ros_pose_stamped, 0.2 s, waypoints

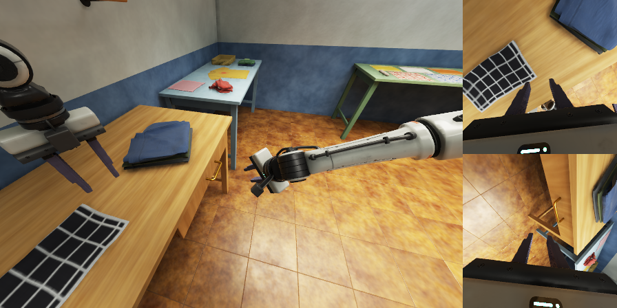R 541 -76 832, 57 25 -78, 60 52 61, 38. L 401 330 978, 0 0 -100, 77 -64 0, 51. Base. Head 0 42. Camera 154 0 1286, 74 0 -67, 0 -100 0
right_pose: {position: {x: 0.5409, y: -0.0757, z: 0.8319}, orientation: {x: 0.420, y: 0.845, z: 0.256, w: 0.212}}
right_gripper: {position: 0.0377}
left_pose: {position: {x: 0.4009, y: 0.3299, z: 0.9777}, orientation: {x: 0.906, y: 0.423, z: -0.002, w: 0.001}}
left_gripper: {position: 0.0508}
base: {forward: 0.0000, left: 0.0000, turn_left: 0.000}
head: {pan: -0.002, tilt: 0.734}

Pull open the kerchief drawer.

right_pose: {position: {x: 0.5813, y: -0.0183, z: 0.7915}, orientation: {x: 0.310, y: 0.867, z: 0.301, w: 0.249}}
right_gripper: {position: 0.0347}
left_pose: {position: {x: 0.4009, y: 0.3300, z: 0.9775}, orientation: {x: 0.905, y: 0.425, z: -0.002, w: 0.003}}
base: {forward: -0.0003, left: 0.0000, turn_left: 0.000}
head: {pan: 0.002, tilt: 0.733}
